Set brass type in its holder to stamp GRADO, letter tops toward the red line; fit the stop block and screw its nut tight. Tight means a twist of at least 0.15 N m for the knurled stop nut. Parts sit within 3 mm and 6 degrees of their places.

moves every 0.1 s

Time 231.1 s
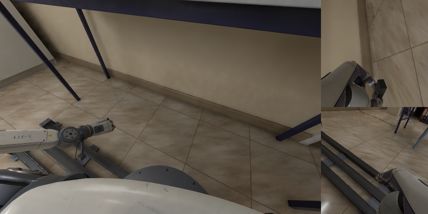C550 R663619177538592494485500401096t515488623i521606624m504606625r487607622l472604602e618500201 L422642329484573566403499477006t515468624i516438625m507455563r490457556l478458551e362544260 E510550

L479491484500497500500
L489496490t501487496i501513495
Lt501493498i500508497
Lt501495499i500506498
hold
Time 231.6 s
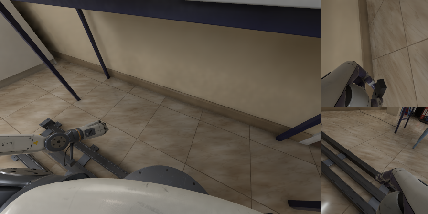C550 R663619177538592494485500401096t515488623i521606624m504606625r487607622l472604602e618500201 L417639325482573566403499474007t515468624i515438625m507455563r490457556l478458551e362537257 E510550

Lr500500501
R500499500 L499499500m500500501l500500501
R500496500e500496500 L499496500e500496500
R500493500e500493500 L500492500e500492500
R500490500e501490500 L500489500e500489500
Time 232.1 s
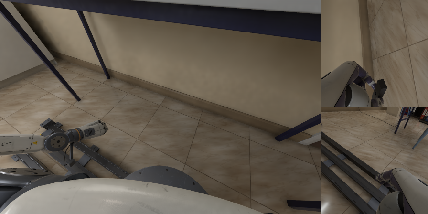C550 R663619177538592494485500401096t515488623i521606624m504606625r487607622l472604602e618500201 L416639325482573566403499474007t515469624i515438625m507455563r490457557l478458552e362537257 E510550

R500487500e501487500 L500487500e500487500
R500483500e500483500 L500483500e500484500
R500480500e500481500 L500481500e500481500
R500477500e499478500 L500477500e500477500
R500475500e498476500 L500475500e501475500
